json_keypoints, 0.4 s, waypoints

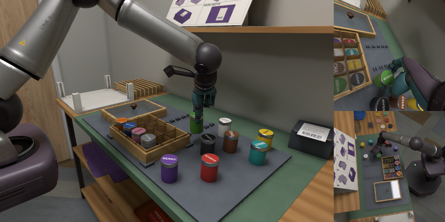R 588 -112 116, 0 0 -100, 75 66 0, 40, tips 15 17 124, 24 73 125, 6 71 125, -10 40 59, -21 40 54. Base. Camera 93 -549 394, 59 72 -37, 77 -64 -1
{"arm": {"points": [587.7, -111.7, 236.3, 565.8, -131.6, 116.2, 610.8, -92.1, 116.4], "thumb": [15.3, 17.1, 124.3], "index": [24.1, 73.4, 125.4], "middle": [5.6, 70.5, 124.7], "ring": [-9.5, 40.4, 58.8], "little": [-21.2, 39.7, 53.5]}, "base": [0.0, 0.0, 0.000]}

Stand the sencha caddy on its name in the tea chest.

{"arm": {"points": [493.0, -80.6, 261.0, 476.3, -96.8, 141.1, 508.6, -64.8, 140.9], "thumb": [15.9, 31.5, 121.9], "index": [22.9, 65.8, 124.3], "middle": [5.5, 64.8, 122.9], "ring": [-10.5, 42.1, 56.6], "little": [-21.1, 40.4, 52.4]}, "base": [0.1, 0.0, 0.000]}
